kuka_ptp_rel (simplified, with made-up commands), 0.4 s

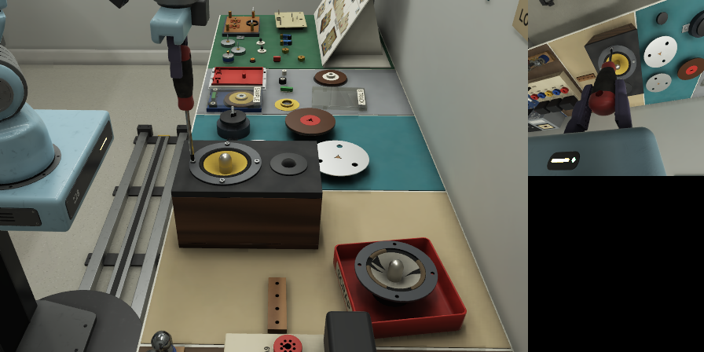R joints -32 7 -46 116 -15 72 -33, 415 -67 308, -3 -1 -100, 4 100 -1, 31. Torso joints 522. Base. Camera 570 -805 641, -3 80 -60, 100 4 -1

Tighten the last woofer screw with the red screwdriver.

PTP_REL {A1 -3.22, A2 2.90, A3 -6.25, A4 -1.78, A5 4.77, A6 0.58, A7 43.29}
GRIP(0.0)
